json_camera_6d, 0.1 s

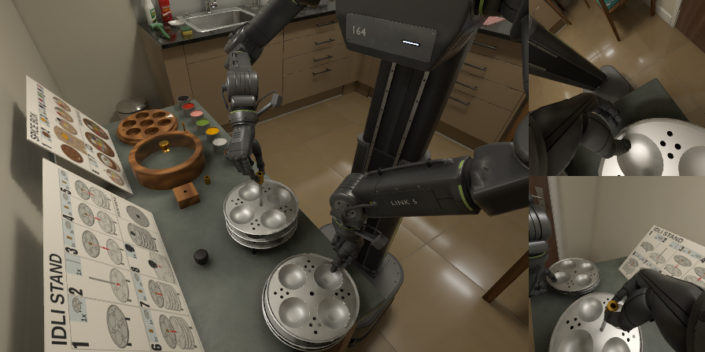R -14 -1 673, 39 80 47, -44 60 -66, 7, tips 13 24 105, 13 49 106, 6 38 52, -9 36 47, -18 35 43. L 166 200 660, -38 88 29, -63 -1 -78, 27, tips 12 -19 104, 20 -59 105, 5 -58 105, -8 -33 55, -18 -33 50. Base. Camera 632, -2 -75 -67
{"right": {"position": [-0.014, -0.001, 0.673], "rotation": [0.810, -0.051, -0.584, -0.441, 0.604, -0.664], "gripper": 0.007, "thumb": [0.013, 0.024, 0.105], "index": [0.013, 0.049, 0.106], "middle": [0.006, 0.038, 0.052], "ring": [-0.009, 0.036, 0.047], "little": [-0.018, 0.035, 0.043]}, "left": {"position": [0.166, 0.200, 0.660], "rotation": [0.681, 0.477, -0.556, -0.627, -0.014, -0.779], "gripper": 0.027, "thumb": [0.012, -0.019, 0.104], "index": [0.020, -0.059, 0.105], "middle": [0.005, -0.058, 0.105], "ring": [-0.008, -0.033, 0.055], "little": [-0.018, -0.033, 0.050]}, "base": [0.000, 0.000, 0.000]}

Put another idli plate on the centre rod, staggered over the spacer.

{"right": {"position": [-0.014, 0.000, 0.674], "rotation": [0.810, -0.051, -0.584, -0.441, 0.603, -0.665], "gripper": 0.000, "thumb": [0.015, 0.037, 0.102], "index": [0.015, 0.038, 0.101], "middle": [0.006, 0.038, 0.052], "ring": [-0.009, 0.036, 0.047], "little": [-0.018, 0.035, 0.042]}, "left": {"position": [0.177, 0.194, 0.667], "rotation": [0.681, 0.477, -0.556, -0.627, -0.013, -0.779], "gripper": 0.026, "thumb": [0.012, -0.020, 0.105], "index": [0.019, -0.058, 0.105], "middle": [0.005, -0.059, 0.104], "ring": [-0.008, -0.033, 0.055], "little": [-0.017, -0.033, 0.049]}, "base": [0.000, 0.000, 0.000]}
